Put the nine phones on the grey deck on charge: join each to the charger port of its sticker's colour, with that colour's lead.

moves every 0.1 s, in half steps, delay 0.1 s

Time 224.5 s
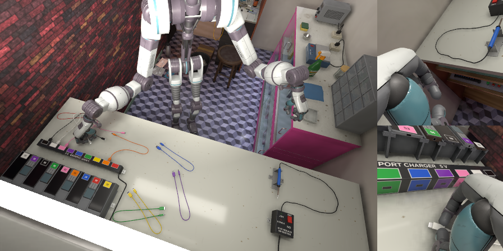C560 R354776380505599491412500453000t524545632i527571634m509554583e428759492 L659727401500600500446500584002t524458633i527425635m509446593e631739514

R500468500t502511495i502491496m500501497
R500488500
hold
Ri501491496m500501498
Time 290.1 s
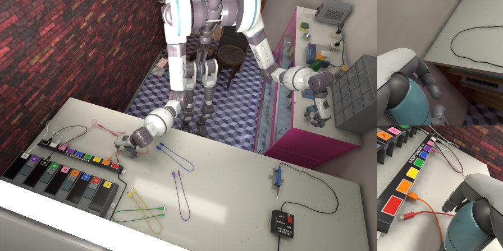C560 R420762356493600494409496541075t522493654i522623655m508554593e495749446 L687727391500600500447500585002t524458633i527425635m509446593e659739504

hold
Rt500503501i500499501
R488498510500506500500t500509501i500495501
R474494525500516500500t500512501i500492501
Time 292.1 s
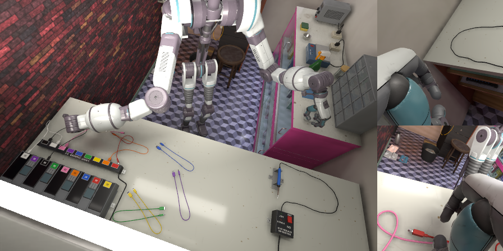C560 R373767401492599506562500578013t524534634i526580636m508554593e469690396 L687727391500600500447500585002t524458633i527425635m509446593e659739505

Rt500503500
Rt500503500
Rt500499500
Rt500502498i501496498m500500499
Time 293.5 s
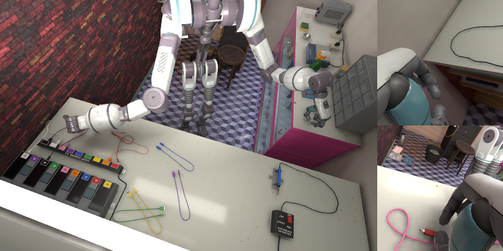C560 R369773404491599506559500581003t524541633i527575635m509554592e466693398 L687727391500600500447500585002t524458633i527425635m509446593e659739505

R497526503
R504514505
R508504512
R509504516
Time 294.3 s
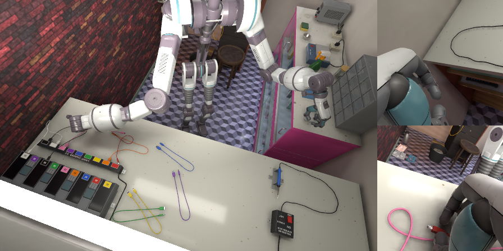C560 R370778407491599505557501582006t524539633i527576635m509554593e467696399 L687727391500600500447500585002t524458633i527425635m509446593e659739505

hold
Rt500501501
Rt500500501i500496501
hold
Ri501495500
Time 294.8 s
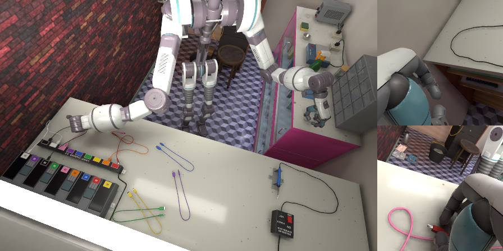C560 R370778407491599505557501582005t524539633i527575635m509554593e467696399 L687727391500600500447500585002t524458633i527425635m509446593e659739505

R500510500502500499500i501495500
Ri501495500
Ri500495500
Rt500500501i500495500
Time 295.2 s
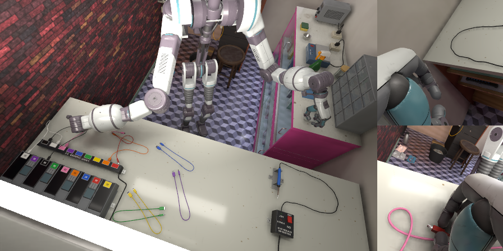C560 R370778407490599505557501582002t524539632i528569635m509554593e467696399 L687727391500600500447500585002t524458633i527425635m509446593e659739505

Ri501495500
Rt500502501i500499500
Rt501507499i501495497m500500498
Rt501512497i502492495m500499496
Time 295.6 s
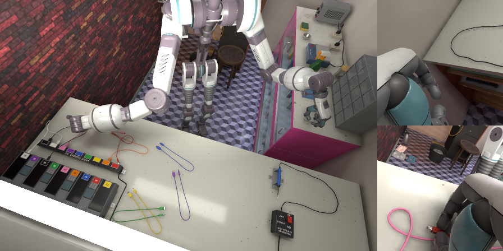C560 R370778407490599505557501582000t524539632i528564636m509554593e467696399 L687727391500600500447500585002t524458633i527425635m509446593e659739504

Rt501514495i502489493
R501506502m500500496
R501504504t501513496m500500496
R501500504m500500496
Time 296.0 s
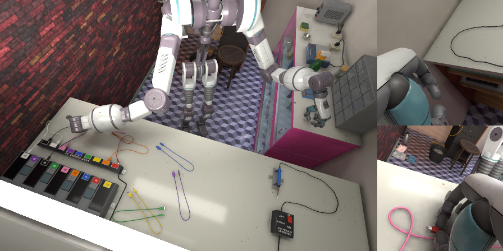C560 R370778407490599505557501582000t524540632i531564635m509554589e467696399 L687727391500600500447500585002t524458633i527425635m509446593e659739504

R502494501m500500496
R502478501
R500458500t501513495i499488493m500500496
R500462500
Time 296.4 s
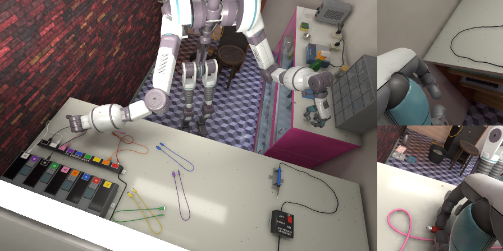C560 R370775407491599506557501582000t524542633i531564636m509554583e468694398 L687727391500600500447500585002t524458633i527425635m509446593e660739504

R501484502m500501497
hold
hold
R499518498i500488492m500501499
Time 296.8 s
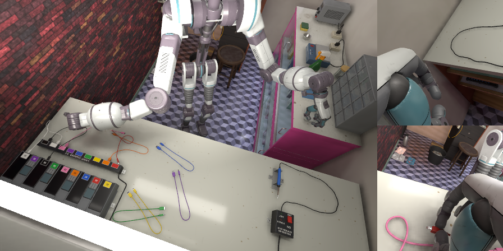C560 R370771407491599506557501582000t524542633i531564636m509555580e469693398 L687727391500600500447500585002t524458633i527425635m509446593e659739504

R500532500
R501536502
R501526502t502510496i502490494
R500514500t501503499i501496498
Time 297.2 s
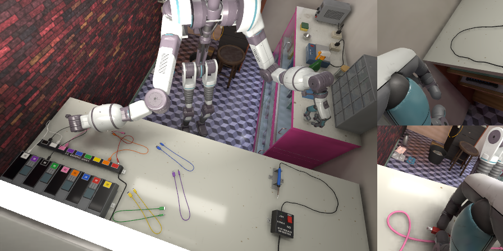C560 R370776407491599506557500582000t523542633i528565637m509556579e468696399 L687727391500600500447500585002t524458633i527425635m509446593e659739504

Rt500499500i500501500
hold
Rt500499500i500501500
Rt500498500i500501500
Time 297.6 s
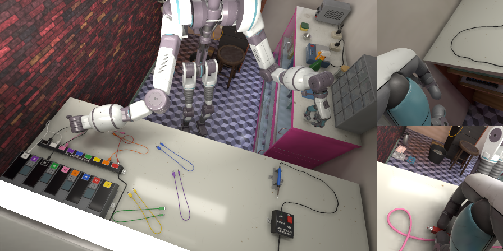C560 R370777407491599506557501582000t523541633i528566637m509556579e468697399 L687727391500600500447500585002t524458633i527425635m509446593e659739504

Rt500496500i499503500
R500504500t501492501i499509499m500499504
Rt501491501i498514499m500500507
Rt501492502i498513499m500500507
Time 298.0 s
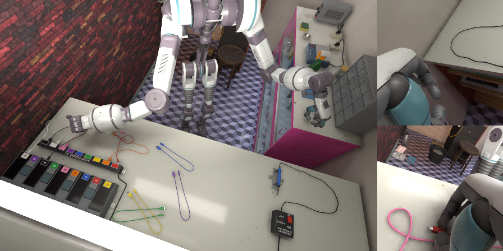C560 R370778407491599506557501582004t523538632i527570636m509555580e468697399 L687727391500600500447500585002t524458633i527425635m509446593e659739504

R499500498t501496502i499504500m500500507e497492497
R501488498t501499502i500498500m500499506
R505472496t501501501m500499505
R515464493t500504500i500498500m500500503
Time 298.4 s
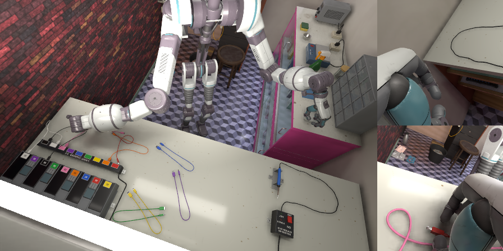C560 R371776407491599506557501582013t524533634i526579636m509554590e469695398 L687727391500600500447500585002t524458633i527425635m509446593e659739504

R522462489t499506500i500499500
R524470489t499505500m500500501
R520480490
R511492495t500501499
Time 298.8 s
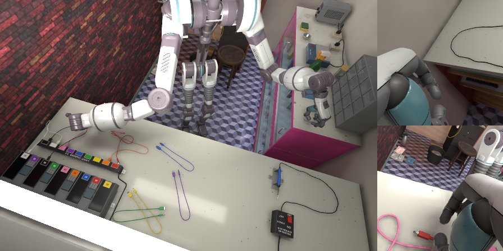C560 R374769405491599506557501582007t524538634i526578636m509554592e473692396 L687727391500600500447500585002t524458633i527425635m509446593e659739504

hold
hold
hold
R491508505
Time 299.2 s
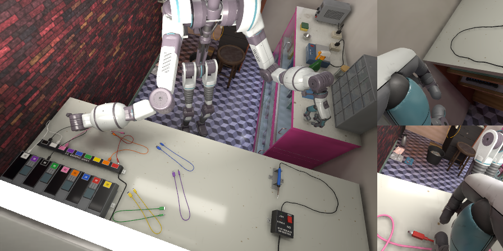C560 R376768404491599506557501582006t524539633i526578636m509554593e474692396 L687727391500600500447500585002t524458633i527425635m509446593e659739504

R481518508500502500500
R478528509500504500500
R477530507
R483528505e477506507
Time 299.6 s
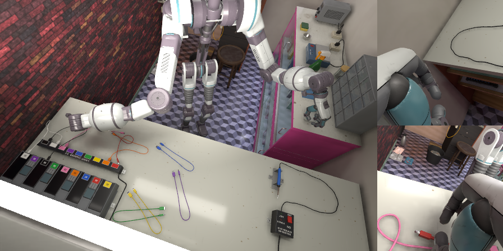C560 R373771406491599506558500581006t524539633i526578636m509554593e470693397 L687727391500600500447500585002t524458633i527425635m509446593e659739505

R491524505
R497518503
R501514502500502500500
R503506503
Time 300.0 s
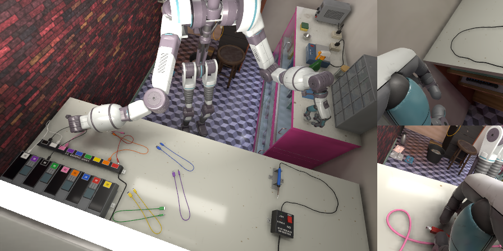C560 R370777407491599506559500581006t524539633i526578636m509554593e467695399 L687727391500600500447500585002t524458633i527425635m509446593e659739505

R505504509
R506504513
R505504511
R503508503
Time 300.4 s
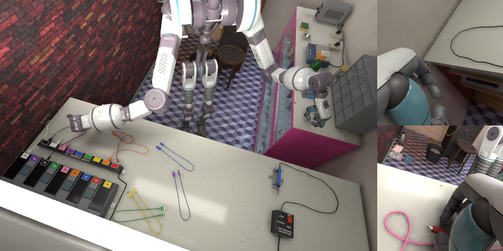C560 R371778408491599506559500580006t524539633i526577635m509554593e468696399 L687727391500600500447500585002t524458633i527425635m509446593e659739505

R499510498
Rt501501501
hold
Rt500501500i500499500
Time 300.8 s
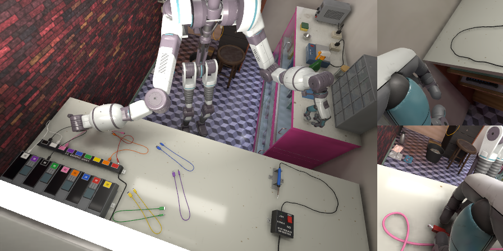C560 R371778409491599506559500580006t524539633i526577635m509554593e468696399 L687727391500600500447500585002t524458633i527425635m509446593e659739505

R499510498t501503499i501497499m500500497
Rt501505498i501494498m500499496
Rt501509497i501492497m500500496
R501508498t501510497i501492497m500500496
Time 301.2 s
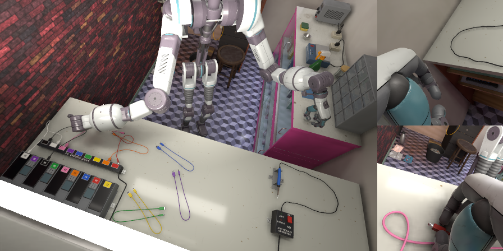C560 R371778408491599506559500580001t525541631i527573633m509554590e468696399 L687727391500600500447500585002t524458633i527425635m509446593e659739505

Rt501509498i501494498m500500496
Rt500504500i500497500m500500496
Rt500503500i500498500m500500496
Rt500502501i500499501m500500496
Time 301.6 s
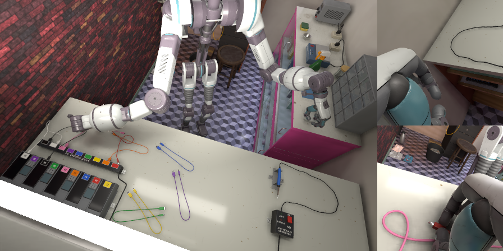C560 R371778408491599506559501580000t525545631i527570633m509554584e468696399 L687727391500600500447500585002t524458633i527425635m509446593e659739505

Rt500501501i500500501m500500496
Rt499500501m500501498
Rt499501501m500501502
Rt500505499i501496499
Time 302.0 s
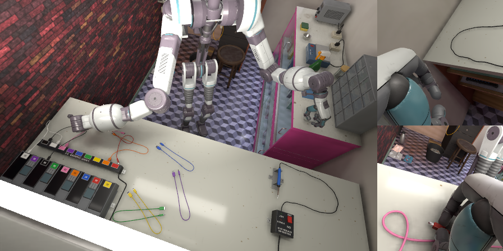C560 R371778408491599506559500580000t525545632i528570633m509555580e468696399 L687727391500600500447500585002t524458633i527425635m509446593e659739505

Rt500509497i501493497m500500501
Rt500510496i501491496m500500498
Rm500501497
R502506499t501510496
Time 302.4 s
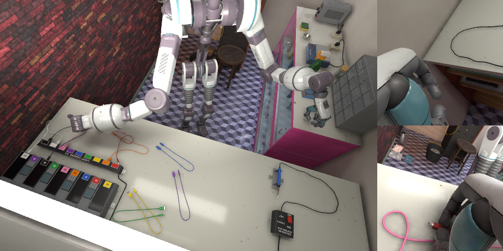C560 R371778408491599506559500580000t525545632i527570634m509555581e468696399 L687727391500600500447500585002t524458633i527425635m509446593e659739505

R502504499m500501498
R502498499
R502490499
R500470500
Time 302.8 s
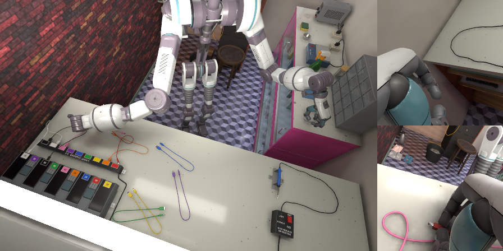C560 R372778408491599506559500580000t525545632i527570634m509556579e468696399 L687727391500600500447500585002t524458633i527425635m509446593e659739505

R500456500t501507497i501493497
R500468500t501504499i501496499m500500499
R500490500
hold
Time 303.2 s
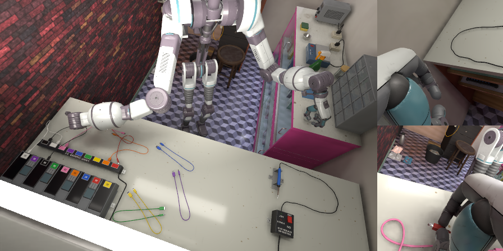C560 R372771408491599506559501580000t524545632i527570635m509556578e469693398 L687727391500600500447500585002t524458633i527425635m509446593e659739504

Rt501505498
R500496500
R506478498e508484491
R513454494500498500500e518472484
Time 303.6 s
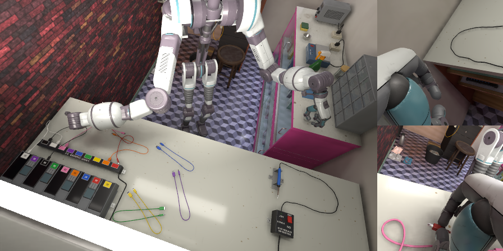C560 R372770408491599506559500580000t524546633i528570635m509556578e469693398 L687727391500600500447500585002t524458633i527425635m509446593e659739504

R519424488498490501500e534444473
R522402489499482502500e553424467
R526382490493472512500t501506498i501495497m500500501e585428472
R527376492486462523500i501494497e616448483
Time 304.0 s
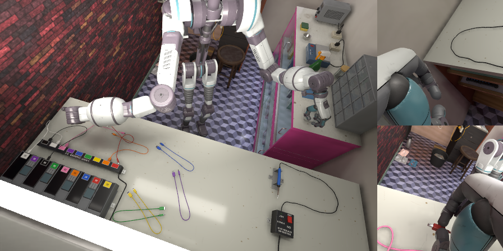C560 R375753406489599503551503586000t524546633i528570635m509556578e477682392 L687727391500600500447500585002t524458633i527425635m509446593e659739504

R529370493483454528500t501508497i501492496
R528370496487450531500t501509496e630490508
R524370495490446535500t501510495i501490495e621538528
R519372494491442538500t502511495i502489494e601596549
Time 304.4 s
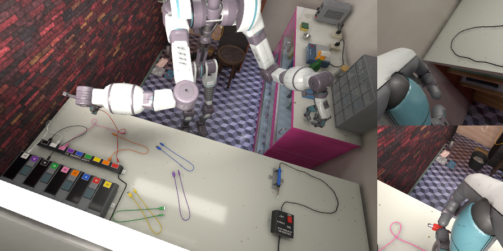C560 R380725404471594483517522596000t524546633i527570635m509556579e502673391 L687727391500600500447500585002t524458633i527425635m509446593e659739504

R519372494494440542500e570634566
R521374494496440543500e534652575
R519376494497442545500e493654580
R511378496498444549500e450652582
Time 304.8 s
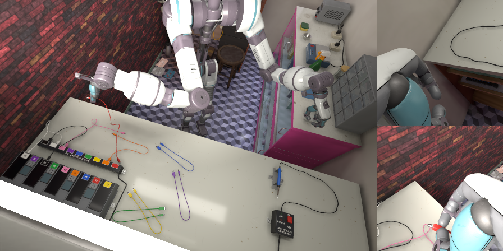C560 R384696402456582463468524592000t524546633i527570635m509556579e517697403 L687727391500600500447500585002t524458633i527425635m509446593e659739504

R502376499501446550500e400648585
R492374500503450551500e356630582
R476376505510454547500e351578552
R462382512519458540500e369522515
